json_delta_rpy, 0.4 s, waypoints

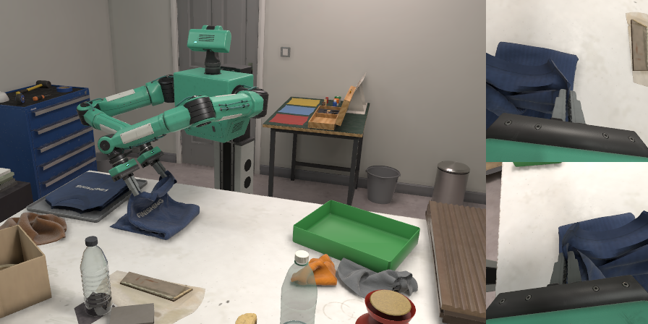R 437 37 960, -13 66 -74, 98 18 -1, 4. L 631 75 963, -8 53 -85, 98 18 1, 6. Base. Camera 1717 1290 1687, -78 -52 -35, -56 83 2

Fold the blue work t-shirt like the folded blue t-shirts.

{"right": {"position": {"x": -9.8, "y": 60.0, "z": 52.4}, "rotation": {"roll": -6.5, "pitch": -1.1, "yaw": 0.1}, "grip": 0.01}, "left": {"position": {"x": -10.7, "y": 60.4, "z": 52.3}, "rotation": {"roll": -4.0, "pitch": -0.5, "yaw": 0.4}, "grip": 0.07}, "base": {"forward": 0.0, "left": -0.1, "turn_left": 0.0}}
